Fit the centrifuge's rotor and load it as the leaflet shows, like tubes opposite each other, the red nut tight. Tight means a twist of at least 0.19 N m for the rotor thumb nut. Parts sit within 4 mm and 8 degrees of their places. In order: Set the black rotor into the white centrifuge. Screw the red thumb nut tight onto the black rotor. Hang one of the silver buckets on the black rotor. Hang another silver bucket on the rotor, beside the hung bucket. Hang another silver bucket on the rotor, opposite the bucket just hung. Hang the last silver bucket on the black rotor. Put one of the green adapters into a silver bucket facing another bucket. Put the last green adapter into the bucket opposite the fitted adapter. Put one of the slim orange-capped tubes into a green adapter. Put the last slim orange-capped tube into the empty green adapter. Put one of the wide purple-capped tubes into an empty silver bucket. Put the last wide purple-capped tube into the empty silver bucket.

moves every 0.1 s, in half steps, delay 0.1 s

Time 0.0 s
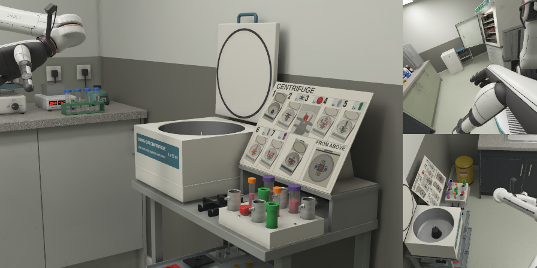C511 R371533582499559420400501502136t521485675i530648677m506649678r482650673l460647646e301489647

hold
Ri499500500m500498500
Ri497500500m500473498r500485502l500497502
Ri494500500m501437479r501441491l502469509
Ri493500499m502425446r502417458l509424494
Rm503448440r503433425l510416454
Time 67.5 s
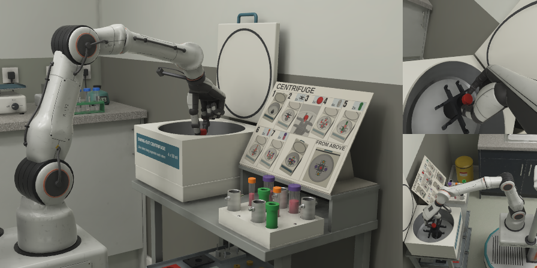C511 R500583705500600500546500589020t521538676i522596679m509562602r486558590l469557581e416508599

Rt500505500i500493500
Rt500506500i500494500r500500501
Rt500506500i500500499
Rt500502499i500494498
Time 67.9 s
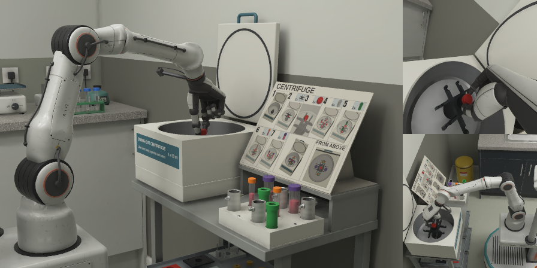C511 R500583705500600500546500589015t521542677i522594679m509562606r486557594l470555584e416508599

Rt501510497i502485497m500500497r500500497l501501498
Rt502518494i503477494m500499495r500500496l501501496
Rt502522493i504474492r500500496
Rm500500495r500500496l501501496
R498498496500512500500m500500495r500500496l501501497
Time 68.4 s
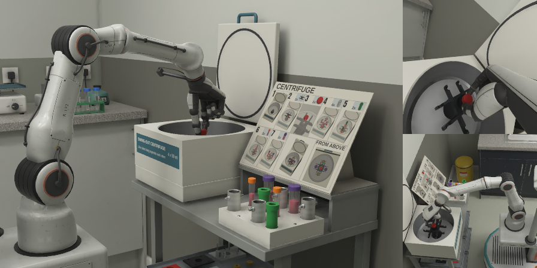C511 R500583705500600500546500589012t521543676i522592678m509561601r486557590l470556581e417508599

R498498496500528500500m500500496r500501496l501501497
R498498496500536500500m500500496r500501496l500501497
R500498496500538500500t505521494m500500496r500501496l500501497
R500498496498540500500m500500496r499501496l500501497
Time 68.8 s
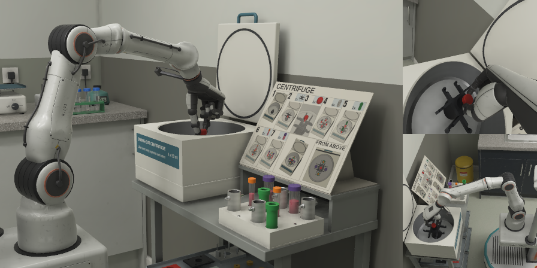C511 R500583705500600500560500580012t518543676i523592679m509562596r486558585l470558577e414507598

R501498494498538500500t508521494m500501496r499501497l500501497
R501498494500534500500
R499498494500532500500t509521494m500502498r500502498
R499498494498528500500
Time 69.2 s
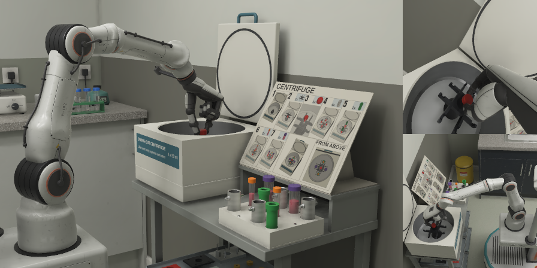C511 R500583705500600501581500559011t517544676i523590678m509563590r486559581l469559573e413507599

R499498494498524500500
R498498496498520500500
R498496496498520500500t511521494i502478493m500500499r499501499
R499496494498518500500
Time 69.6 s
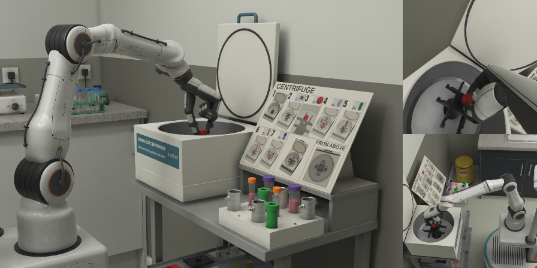C511 R500583705500600500588500547012t516544676i523590678m509564590r486560580l469559572e412507600

R499498494500512500500
R499498494500508500500t513521494
R498496496498508500500
R498496496498510500500
